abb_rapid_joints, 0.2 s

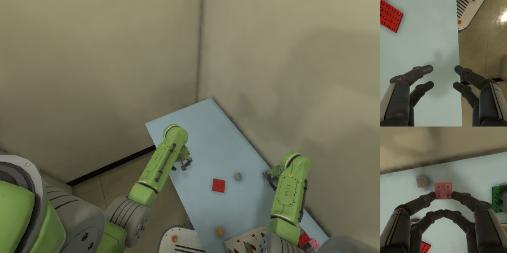R joints 19 -25 53 63 144 101 -80, 425 -339 103, 8 -11 -99, -87 -49 -1, 25, tips 18 -20 146, 18 21 146, -18 5 141, -18 -5 141. L joints -11 -28 66 51 35 -109 -14, 433 125 127, 0 0 -100, -49 87 0, 40, tips 19 28 146, 18 -28 146, -18 -27 146, -18 28 146. Torso joints 827. Base. Camera 104 12 924, 57 10 -81, 17 -99 0
T_ROB_R: MoveAbsJ [19.2,-25.1,52.6,62.6,144.2,100.9,-79.7], vmax, fine, tool0;
T_ROB_R: g_MoveTo 24.9;
T_ROB_R: Set_thumb [18.4,-20.0,146.3];
T_ROB_R: Set_index [18.4,20.9,146.4];
T_ROB_R: Set_middle [-18.4,4.8,141.0];
T_ROB_R: Set_ring [-18.4,-5.2,141.2];
T_ROB_L: MoveAbsJ [-11.5,-27.7,66.3,51.2,35.4,-109.3,-13.8], vmax, fine, tool0;
T_ROB_L: g_MoveTo 39.6;
T_ROB_L: Set_thumb [18.8,27.5,146.2];
T_ROB_L: Set_index [18.4,-28.1,146.3];
T_ROB_L: Set_middle [-18.4,-27.4,146.4];
T_ROB_L: Set_ring [-18.4,27.6,146.2];
Set_torso [827.5];
Set_base [0.0,0.0,0.0];

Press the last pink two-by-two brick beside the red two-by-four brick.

T_ROB_R: MoveAbsJ [26.8,-32.3,56.4,67.5,144.0,102.8,-89.4], vmax, fine, tool0;
T_ROB_R: g_MoveTo 10.4;
T_ROB_R: Set_thumb [18.4,7.8,132.9];
T_ROB_R: Set_index [18.4,-19.1,124.5];
T_ROB_R: Set_middle [-18.4,-17.0,127.8];
T_ROB_R: Set_ring [-18.4,16.9,128.0];
T_ROB_L: Set_thumb [18.8,27.6,146.2];
T_ROB_L: Set_index [18.4,-28.6,146.3];
T_ROB_L: Set_middle [-18.4,-27.4,146.3];
T_ROB_L: Set_ring [-18.4,27.8,146.2];
Set_base [0.0,0.1,0.0];
